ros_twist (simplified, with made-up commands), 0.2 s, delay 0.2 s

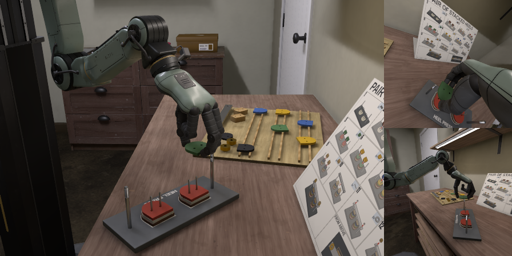R 533 -202 133, 0 1 -100, 87 -50 0, 48, tips 20 21 149, 31 88 150, 8 88 150, -13 51 67. Base. Camera 737 -925 452, -27 90 -35, 96 28 -2

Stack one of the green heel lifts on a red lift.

twist: {linear: {x: -0.005, y: -0.026, z: -0.081}, angular: {x: 0.00, y: 0.00, z: -0.02}}
gripper: {position: 0.033}
thumb: {thumb_x: 0.000, thumb_y: 0.000, thumb_z: 0.000}
index: {index_x: 0.000, index_y: 0.000, index_z: 0.000}
middle: {middle_x: 0.000, middle_y: 0.000, middle_z: 0.000}
ring: {ring_x: 0.000, ring_y: 0.000, ring_z: 0.000}
cmd_vel: {linear: {x: 0.000, y: 0.000}, angular: {z: 0.00}}
